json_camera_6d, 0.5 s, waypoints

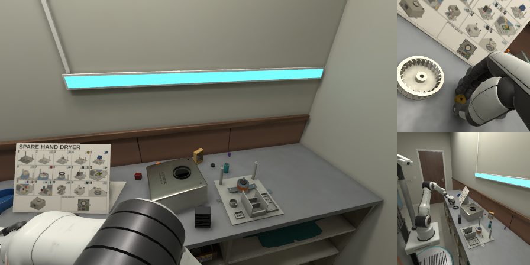R -461 401 580, 1 86 51, 4 -51 86, 16, tips 22 48 176, 34 85 178, 9 86 177, -14 58 85, -30 58 77. Base. Camera 649, 0 -89 -47
{"arm": {"position": [-0.461, 0.401, 0.580], "rotation": [-0.999, -0.016, 0.040, 0.042, -0.509, 0.860], "gripper": 0.016, "thumb": [0.022, 0.048, 0.176], "index": [0.034, 0.085, 0.178], "middle": [0.009, 0.086, 0.177], "ring": [-0.014, 0.058, 0.085], "little": [-0.030, 0.058, 0.077]}, "base": [0.000, 0.000, 0.000]}

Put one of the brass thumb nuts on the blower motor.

{"arm": {"position": [-0.459, 0.357, 0.559], "rotation": [-0.999, -0.016, 0.040, 0.042, -0.509, 0.860], "gripper": 0.002, "thumb": [0.022, 0.060, 0.173], "index": [0.033, 0.078, 0.176], "middle": [0.009, 0.079, 0.175], "ring": [-0.015, 0.059, 0.080], "little": [-0.031, 0.059, 0.072]}, "base": [0.000, 0.000, 0.000]}
